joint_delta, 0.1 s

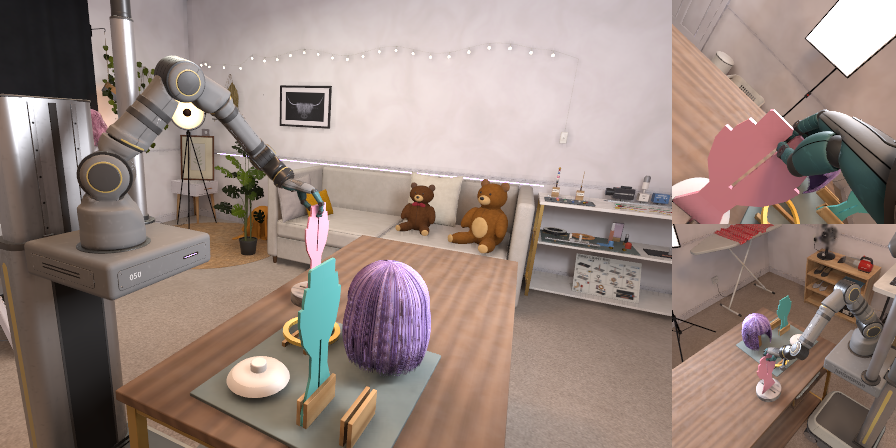R joints -47 30 26 106 -84 58 125, 355 398 262, 27 6 -96, 96 0 27, 0, tips 18 53 95, 19 63 106, 4 63 105. Torso joints 584. Base. Camera 874 -575 522, -40 88 -25, 90 42 5

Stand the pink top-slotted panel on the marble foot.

R500502500500500498500521t496484508i500509500m500507500 B500500500
